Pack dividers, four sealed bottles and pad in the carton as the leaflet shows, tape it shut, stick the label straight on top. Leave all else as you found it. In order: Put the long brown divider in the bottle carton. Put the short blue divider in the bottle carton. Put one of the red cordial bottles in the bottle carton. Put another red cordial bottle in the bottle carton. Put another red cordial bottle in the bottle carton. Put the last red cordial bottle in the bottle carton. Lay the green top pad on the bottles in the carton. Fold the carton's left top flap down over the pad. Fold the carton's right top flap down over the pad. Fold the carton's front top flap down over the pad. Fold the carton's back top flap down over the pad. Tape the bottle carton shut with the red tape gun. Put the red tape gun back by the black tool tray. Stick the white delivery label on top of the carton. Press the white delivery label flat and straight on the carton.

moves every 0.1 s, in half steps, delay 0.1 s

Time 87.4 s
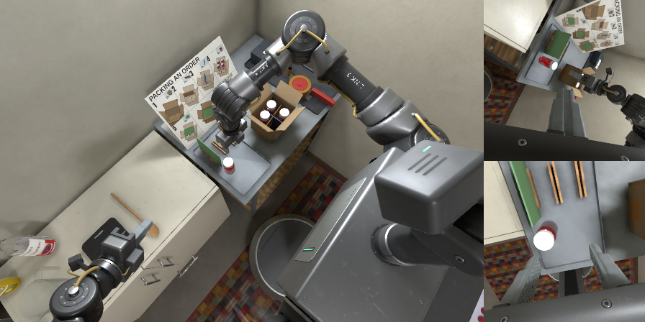C568 R484712346500600501567500575065e532617374 L435658270524564573520423561000e435615158

R480562472
R492538488
R499516496
hold
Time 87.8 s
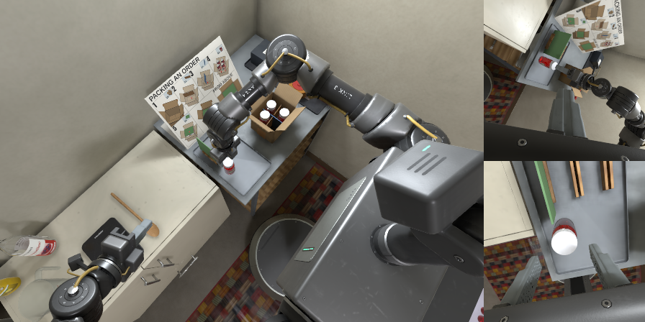C568 R479724339500600500567500575065e525627368 L435658271524564573520423561000e435615158

hold
hold
R499522501
R500542503
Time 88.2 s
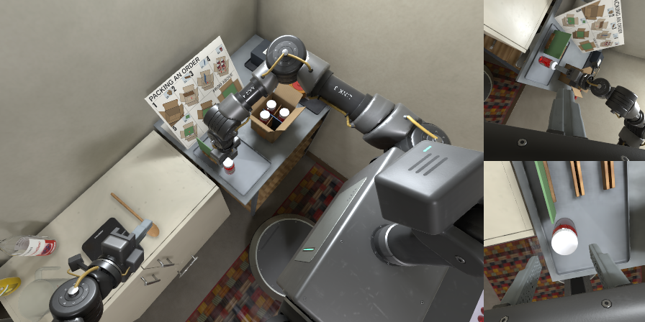C568 R479724339499600500567500575065e525627368 L435658270524564573520423561000e435615158

R500550503501500499500
R500548503
R500542500
R501536499
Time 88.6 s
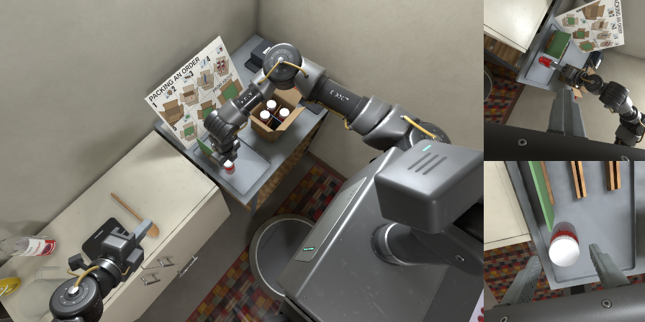C568 R479734339500600500567500575065e523635367 L435658271524564573520423561000e435615158

R501522499
hold
hold
R500502500500500500493
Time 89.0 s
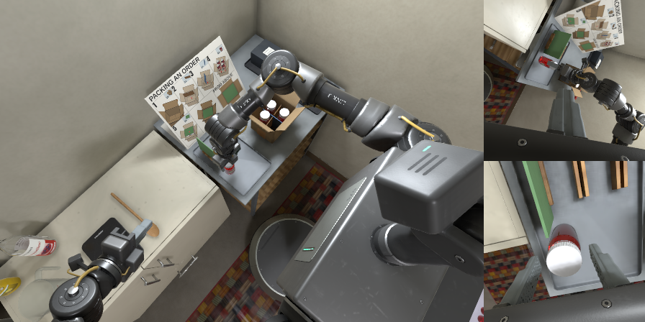C568 R479738339500600500567500575065e523637367 L435658271524564573520423561000e435615158

hold
R500502500
R500500500500500500493
hold
